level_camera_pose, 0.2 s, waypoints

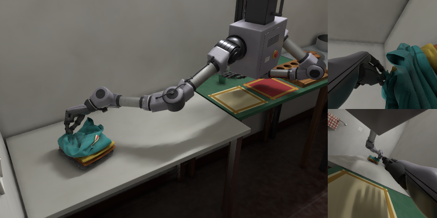R 412 841 1621, -47 80 -38, -76 -59 -29, 29, tips 55 104 74, 30 143 97, 5 154 102, -20 144 98, -44 122 85. L -440 801 1130, -32 70 -64, 93 9 -36, 0, tips 15 -52 122, 22 -63 125, 5 -39 121, -12 -43 55, -28 -40 50. Base. Camera 1703, -1 52 85, 100 2 0
R603710655453580462424441471029t500500500i500500500m500500500r500500500l500500500 L390700532468570436593509464000t500500500i500500500m500500500r500500500l500500500 B500500500

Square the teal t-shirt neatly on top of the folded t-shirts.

Rr500499500 L391701533470570435594509466000t502488494i499511497m500501500r500501500
